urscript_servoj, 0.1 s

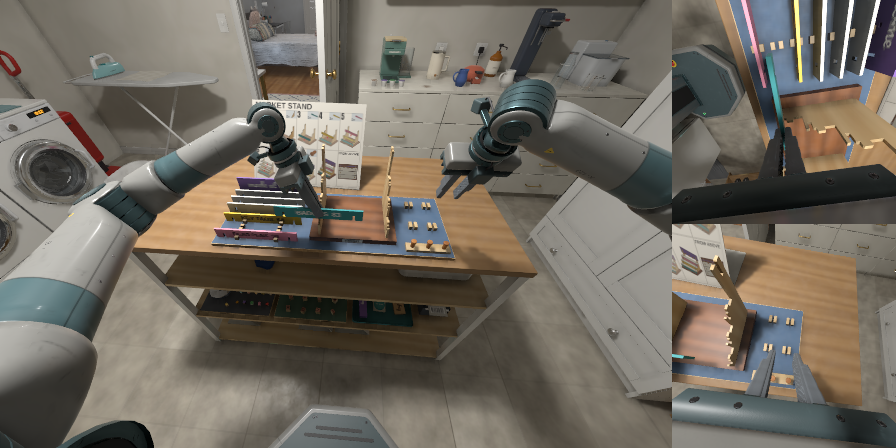R joints 83 48 -67 119 -110 99 65, 632 -247 1026, 43 -1 -90, -1 -100 1, 32. L joints 74 33 -63 100 90 -90 -27, 616 88 956, -1 -38 -93, 100 -1 -1, 5. Torso joints 663. Base. Head 4 45. Camera 137 5 1391, 70 5 -71, 7 -100 0
servoj([1.4493, 0.8319, -1.1627, 2.0749, -1.9224, 1.7246, 1.1427]) # right
rq_move(192) # right
servoj([1.2896, 0.5819, -1.0949, 1.7462, 1.5706, -1.5757, -0.4730]) # left
rq_move(245) # left
set_torso([0.663])
set_base([0.000, 0.000, 0.0000])
set_head([0.0704, 0.7838])

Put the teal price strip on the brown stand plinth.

servoj([1.3063, 0.4435, -1.1246, 1.7095, 1.5181, -1.5593, -0.3792]) # left
rq_move(255) # left
